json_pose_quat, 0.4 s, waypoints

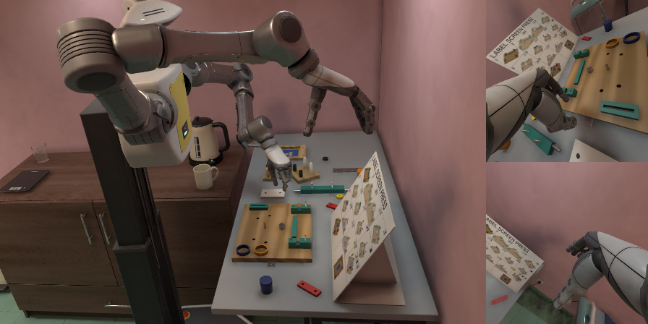R 535 -410 555, 0 0 -100, 100 0 0, 104, tips 9 -10 133, 25 112 135, 7 113 135, -11 113 131. L 411 144 97, 2 -2 -100, -59 81 -3, 23, tips 14 -23 134, 16 -78 135, 7 -47 80, -11 -44 71. Base. Camera 400 -1259 922, -7 89 -45, 99 3 -11
{"right": {"position": [0.535, -0.410, 0.555], "rotation": [0.002, -0.707, -0.707, 0.000], "gripper": 0.104, "thumb": [0.009, -0.010, 0.133], "index": [0.025, 0.112, 0.135], "middle": [0.007, 0.113, 0.135], "ring": [-0.011, 0.113, 0.131]}, "left": {"position": [0.411, 0.144, 0.097], "rotation": [0.005, -0.309, 0.951, -0.014], "gripper": 0.023, "thumb": [0.014, -0.023, 0.134], "index": [0.016, -0.078, 0.135], "middle": [0.007, -0.047, 0.080], "ring": [-0.011, -0.044, 0.071]}, "base": [0.000, 0.000, 0.000]}

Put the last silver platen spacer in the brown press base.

{"right": {"rotation": [0.001, -0.707, -0.707, 0.000]}, "left": {"position": [0.413, 0.284, 0.092], "rotation": [0.006, -0.505, 0.863, -0.005], "gripper": 0.022, "index": [0.016, -0.077, 0.135]}}
